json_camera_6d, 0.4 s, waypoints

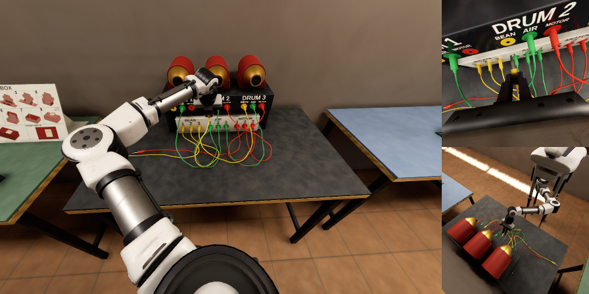R -56 -154 734, -3 29 96, 100 -4 4, 13. Base. Head -4 44. Camera 1373, 0 -72 -69
{"arm": {"position": [-0.056, -0.154, 0.734], "rotation": [-0.049, -0.956, 0.289, 0.998, -0.038, 0.041], "gripper": 0.013}, "base": [0.000, 0.000, 0.000], "head": [-0.063, 0.765]}

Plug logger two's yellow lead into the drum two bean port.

{"arm": {"position": [-0.058, -0.162, 0.743], "rotation": [-0.050, -0.957, 0.286, 0.998, -0.041, 0.039], "gripper": 0.000}, "base": [0.000, 0.000, 0.000], "head": [-0.064, 0.765]}
